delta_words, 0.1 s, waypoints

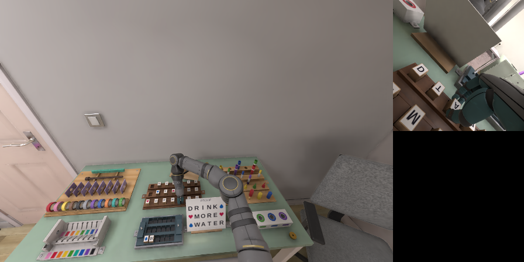R -81 685 402, 0 100 0, 7 0 -100, 17, tips 13 25 104, 18 54 105, 4 54 105. Base. Camera 723, 0 53 85, 100 0 0

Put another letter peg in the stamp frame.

R left 2 up 28 near 5 close 15t502518494i499489496m500493498 B500500500
